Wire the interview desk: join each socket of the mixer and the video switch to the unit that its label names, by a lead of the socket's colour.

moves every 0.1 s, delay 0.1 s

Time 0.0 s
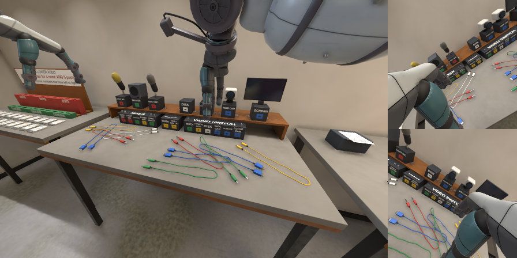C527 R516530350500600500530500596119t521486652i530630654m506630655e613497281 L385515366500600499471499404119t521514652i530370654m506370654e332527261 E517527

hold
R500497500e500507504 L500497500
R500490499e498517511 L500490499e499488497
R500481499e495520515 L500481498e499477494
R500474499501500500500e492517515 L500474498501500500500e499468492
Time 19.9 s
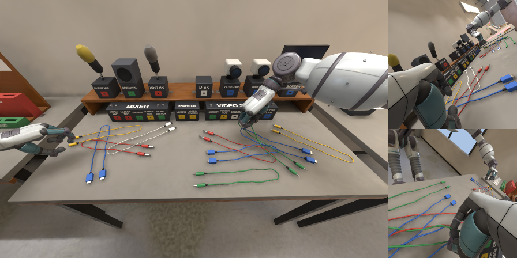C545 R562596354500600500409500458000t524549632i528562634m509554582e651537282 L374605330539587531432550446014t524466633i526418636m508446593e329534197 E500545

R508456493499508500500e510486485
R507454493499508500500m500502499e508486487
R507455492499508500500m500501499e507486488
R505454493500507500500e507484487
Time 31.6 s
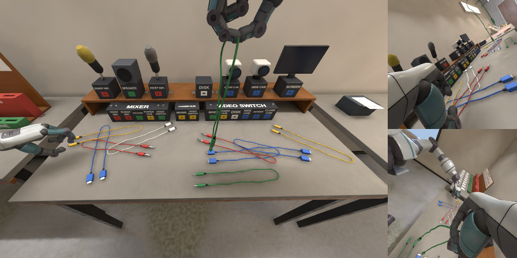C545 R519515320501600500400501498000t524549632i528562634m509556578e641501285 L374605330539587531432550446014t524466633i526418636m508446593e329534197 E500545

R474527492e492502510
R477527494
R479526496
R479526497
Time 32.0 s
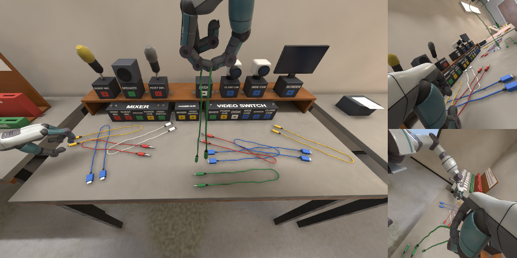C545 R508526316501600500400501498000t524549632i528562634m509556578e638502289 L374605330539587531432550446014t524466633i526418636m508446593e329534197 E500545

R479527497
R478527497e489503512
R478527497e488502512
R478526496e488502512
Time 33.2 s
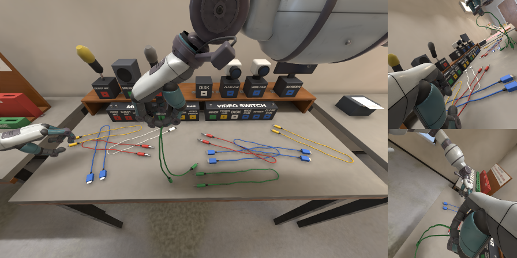C545 R480559311500600500400500498000t524549632i528562634m509556578e619507307 L374605330539587531432550446014t524466633i526418636m508446593e329534197 E500545

R472531494
R472532494
R472532494e471509517
R473532493e470509516
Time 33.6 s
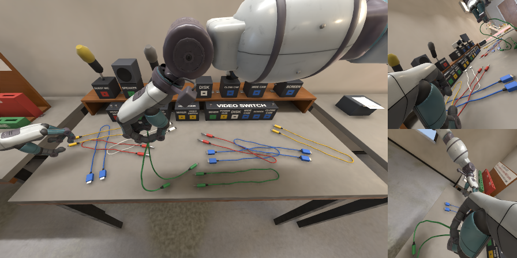C545 R469572309501600500400501498000t524549632i528562634m509556578e607509315 L374605330539587531432550446014t524466633i526418636m508446593e329534197 E500545

R473532493e471510515
R473533493500500501500e469511514
R474534494
R474531494
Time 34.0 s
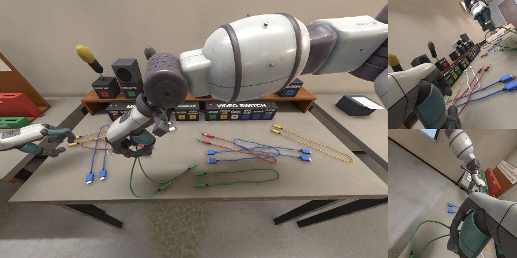C545 R458585306500600500400500498000t524549632i528562634m509556578e595513321 L374605329539587531432550446014t524466633i526418636m508446593e329534197 E500545

R474532493
R474533493
R476531494e470517509
R479530495
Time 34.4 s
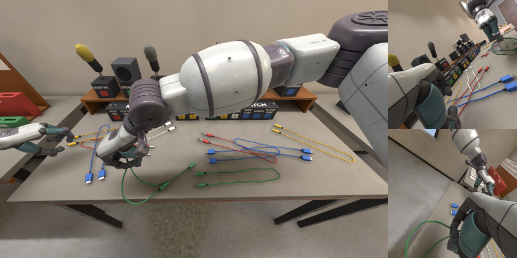C545 R447597304500600500400500498000t524549632i528562634m509556578e583520326 L374604329539587531432550446014t524466633i526418636m508446593e329533196 E500545

R482527496
R485528495
R486525496
R486524496e484516504
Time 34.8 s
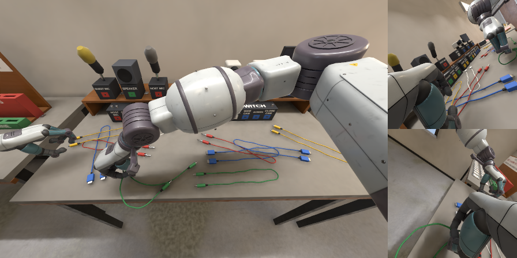C545 R440611302500600500400500498000t524549632i528562634m509556578e573529329 L374606330539587531432550446014t524466633i526418636m508446593e329534197 E500545

R487524496
R488521496
R492512499
hold
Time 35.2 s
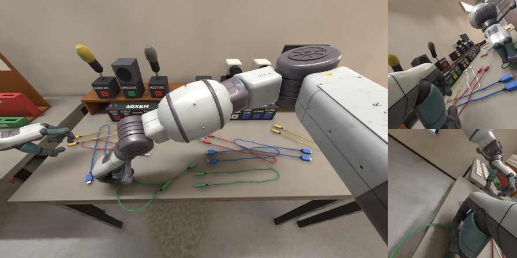C545 R434619300500600500400500498000t524549632i528562634m509556578e567534330 L374604329539587531432550446014t524466633i526418636m508446593e329534197 E500545

hold
R501500499
hold
hold
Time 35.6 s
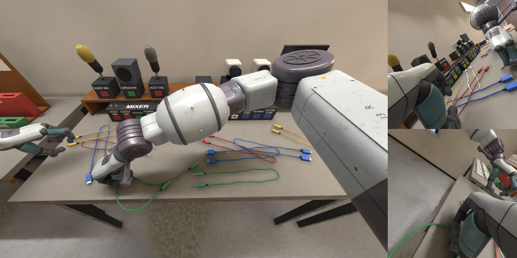C545 R433620300500600500400500498000t524549632i528562634m509556578e566536330 L374604329539587531432550446014t524466633i526418636m508446593e329534197 E500545

Rt503515492i503488492m500500502
Rt501497502i499506500m500499507
Rt499480504i496526504m500499511
Rt499475505i495531505m500499507
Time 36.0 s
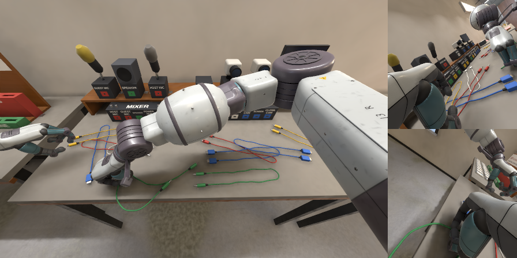C545 R433620300500600500400500498000t524549632i528563634m509555581e566536330 L374605329539587531432550446014t524466633i526418636m508446593e329534197 E500545

Rt500476503i496527503m500500507
Rt501485502m500500505
Rt501490500i499508500
hold
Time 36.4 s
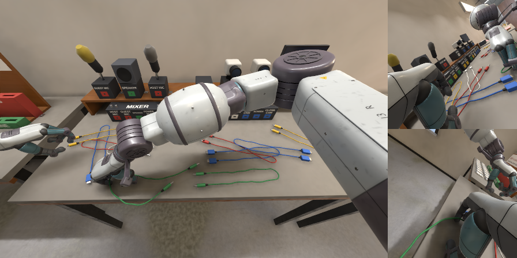C545 R433620300500600500400500498030t523524637i524595638m509554591e566536330 L374604330539587531432550446014t524466633i526418636m508446593e329534197 E500545

R500497501
R500489501i500501501
R503481502t500501500i500499501
R507477504500498500500t500504499i501496499
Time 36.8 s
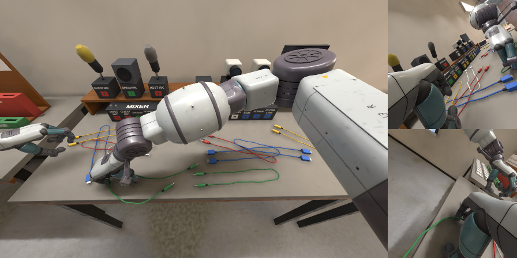C545 R433618300500600500400500498038t524518637i523598638m509554593e566535330 L374605329539587531432550446014t524466633i526418636m508446593e329534197 E500545

R516477510500496500500t500508497i501493497e518478496
R525477517500493500500t500510497i501491497
R532478522500492500500t500511498i501489498
R534479522499492500500t500508499i501491499
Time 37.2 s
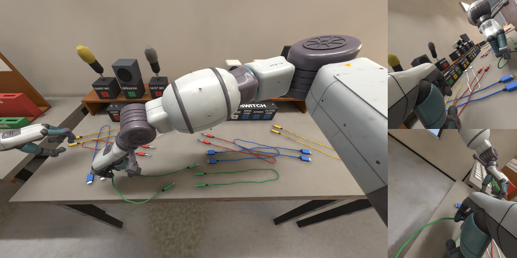C545 R439610304500600501400500493027t524525634i524591636m509554593e574528329 L374605330539587531433550446014t524466633i526418636m508446593e329534197 E500545

R530480520499493500500
R524484517499494499500t500495500i500498499
R515491511500495499500t501503498i502490497m500500497
R507496505t500499500i500499500m499500500
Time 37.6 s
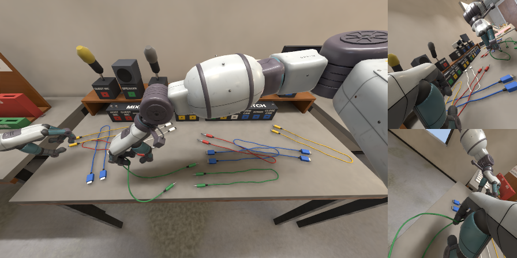C545 R451602312499600500401499483016t524532633i526583635m509554593e587526325 L374605330539587531432550446014t524466633i526418636m508446593e329534197 E500545

Rt500503500i500501501m500500501e501498500
Rt500501501m500500502
hold
Rt500501500
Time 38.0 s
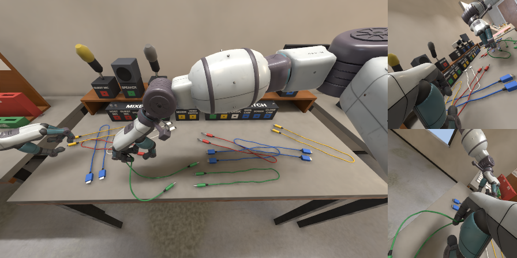C545 R453599313500600500402500481015t524533633i526582635m509554593e589524325 L374604329539587531432550446014t524466633i526418636m508446593e329533196 E500545

hold
hold
R494504500t500498500i499503500
R489507500t500494500i499506500
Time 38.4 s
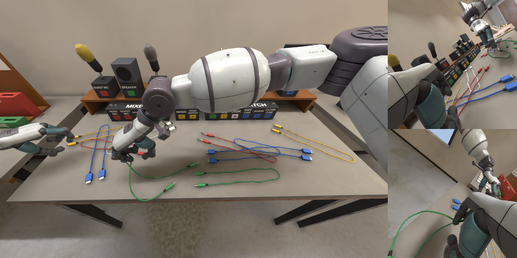C545 R453599313500600500402500481014t524534633i526582635m509554593e589524325 L374604329539587531432550446014t524466633i526418636m508446593e329533196 E500545

R486510499t500491501i499509500
R486509500t499489504i498510504
R486509500t498489509i498508508
R486509500t496493509i497507509
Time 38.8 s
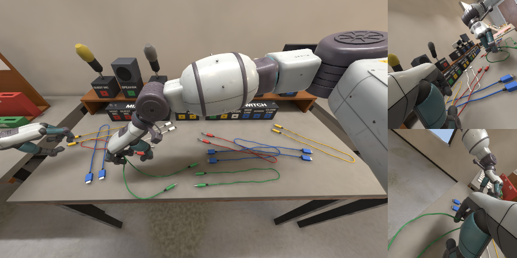C545 R448602313500600500402500481027t524525635i525591636m509554593e584526326 L374604329539587531432550446014t524466633i526418636m508446593e329533196 E500545

R486509499t498496506i499505507e485504504
R486509500t498499502i499503503e485502503
R485508501500501500500t499500501e485501503
R485507501t500500501
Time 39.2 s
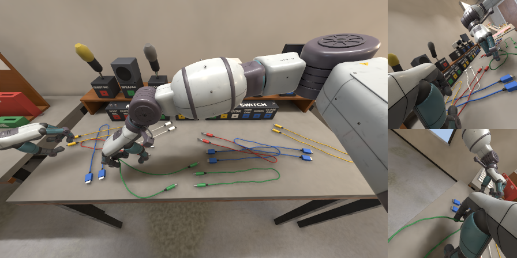C545 R442607313500600500402500481039t521518644i522599646m509554593e578528328 L374604329539587531432550446014t524466633i526418636m508446593e329534196 E500545

R484507501500503500500t502499501
R482503503500504500500
R481500505500505500500
R480498505500506501500e482495502
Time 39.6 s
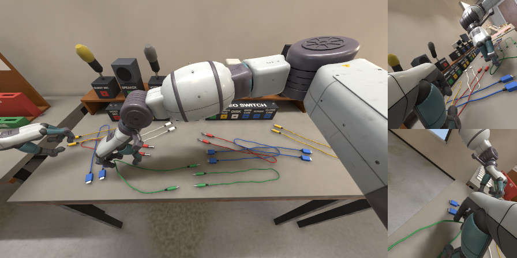C545 R435609314501600500401501485039t522517645i522599646m509554593e571529329 L374604329539587531432550446014t524466633i526418636m508446593e329534197 E500545

R480497506500506501500e482491501
R480497506501506500500e480492501
R480496507501507500500e482494501
R482498505500506500500e483497501
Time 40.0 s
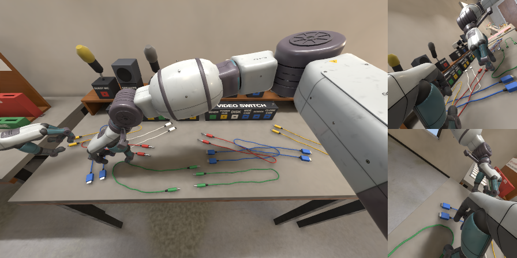C545 R427608316501600500400501493039t522517645i522599646m509554593e563527330 L374604330539587531432550446014t524466633i526418636m508446593e329533197 E500545

R488497504500504501500e489496500
Re496499500
hold
hold
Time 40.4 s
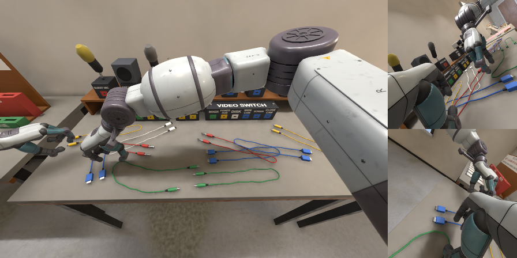C545 R423607317500600500400500498039t522517645i522599646m509554593e559525330 L374604329539587531432550446014t524466633i526418636m508446593e329533197 E500545

hold
hold
L495491494
R501500501500502500500t501502497i501498497 L490481487
R504498503500509500500t502505491i502495491 L484471479
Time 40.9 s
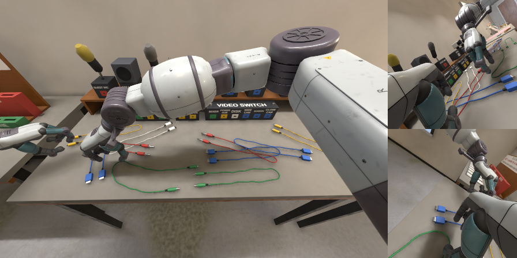C545 R423607317500600500400500498039t522517645i522599646m509554593e559525330 L374603329539587531432550446014t524466633i526418636m508446593e330533195 E500545

R506496505500518499500t502508489i503492490 L481469473e506498466
R509495508500525499500t501509492i502491493 L476477468e507508464
R510495509500530500500t500510496i501490497 L474489467500500500500e508516464
R511495511501532500500t500508499i501494499 L477500472e507516472
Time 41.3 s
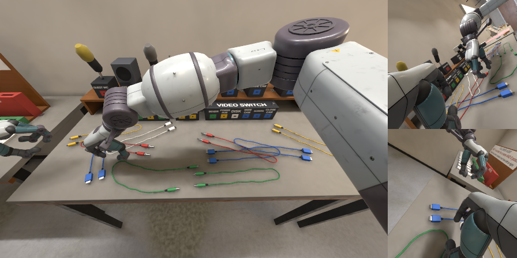C545 R425605319500600499402500519027t524525634i525591636m509554593e560521329 L366592319539587531432550446014t524466633i526418636m508446593e332533183 E500545

R511495510500532500500i501495500 L483506479e506515478
R510494511500532499500t500503500i500496500 L491504489e503509490
R511496511500532499500t501500500 Le501504497
R511498510501533499500t500501500i500498500 L500501500
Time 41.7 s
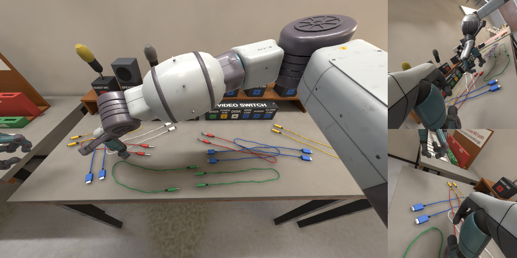C545 R430603324500600499420500559015t524533633i526583635m509554593e562521329 L359592310539586532433550446014t524466633i526418636m508446593e334538174 E500545

R511499510501533499500t500498500
R510500509500532499500t500502499i501496499m500500498 L500500500
R510501509500532499500t500501500i500499500m499500500e478501500
R510503509500532498500t500502499i500499499m499500500e476500500 L500500500500499500500
